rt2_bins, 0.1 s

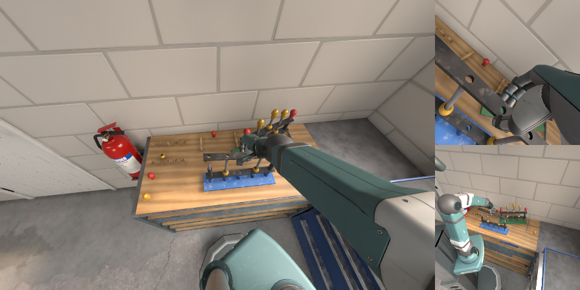R 261 415 263, -2 3 -100, 50 87 1, 24, tips 14 25 124, 24 64 125, 6 64 126. Base. Head 53 54. Camera -16 232 763, 35 47 -81, 80 -60 0

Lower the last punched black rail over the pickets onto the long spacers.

0 128 128 125 128 128 128 230 128 128 128 128 128 128 128 128 128 128 128 128 128 128
